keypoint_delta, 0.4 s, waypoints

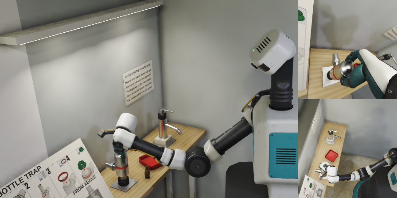R -176 789 1311, 0 100 0, -35 0 94, 52, tips 15 13 124, 24 80 125, 6 80 125, -10 43 56, -22 41 51. Base. Camera 1743, -3 38 93, 100 7 0

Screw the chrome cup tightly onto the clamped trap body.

R499500500456500514546500488t501502500i500499500m500499500r500500500l501499500 B500500500
